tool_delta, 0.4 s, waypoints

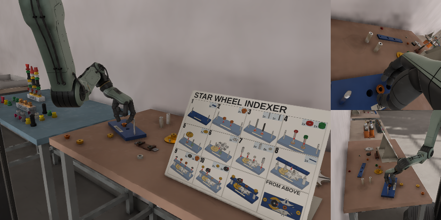R -207 385 1215, 0 100 0, 96 0 -28, 33, tips 19 30 148, 30 83 150, 9 82 150, -13 48 80. Base. Camera 442, 0 27 96, 100 1 0

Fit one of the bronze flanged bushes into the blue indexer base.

R502500518500500500501t500500500i500500500m500500500r500500500 B500500500
